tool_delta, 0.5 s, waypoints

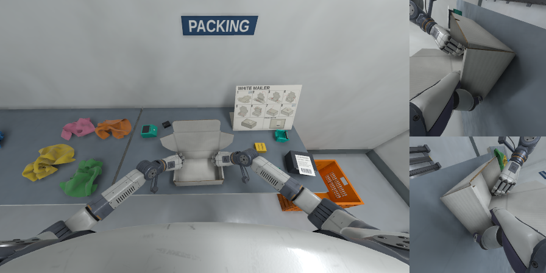R 95 731 362, 1 90 44, -100 4 -5, 10, tips 14 44 122, 20 69 125, 4 68 124, -12 68 121, -28 68 109. L -165 727 363, -10 77 63, -99 -5 -10, 4, tips 14 -45 123, 21 -64 124, 4 -65 124, -12 -65 122, -28 -65 109. Base. Head 0 53. Camera 1557, 0 80 60, 100 0 0

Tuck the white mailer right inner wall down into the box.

R506500507507514497491t502505498i500498499m500497499r500499499l500500500 L502500502500499500496t501481491i500508498m501506497r500503499l500500500 B500500500 E499500
